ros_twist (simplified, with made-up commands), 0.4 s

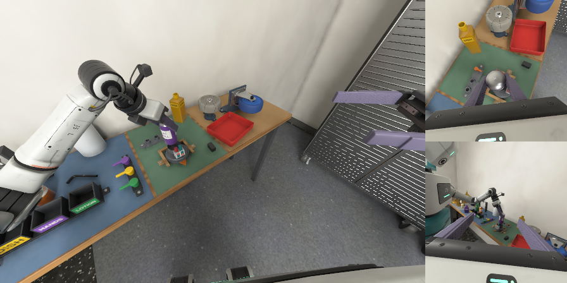R 353 -320 317, 30 95 -7, 95 -30 0, 128. L 579 109 144, 47 -26 -85, -47 -88 0, 51. Camera 150 -9 480, 70 -8 -71, -12 -99 0

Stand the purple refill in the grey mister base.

right_twist: {linear: {x: 0.000, y: 0.000, z: 0.000}, angular: {x: 0.00, y: 0.00, z: 0.00}}
right_gripper: {position: 0.128}
left_twist: {linear: {x: -0.010, y: -0.014, z: -0.027}, angular: {x: 0.01, y: -0.01, z: -0.04}}
left_gripper: {position: 0.040}
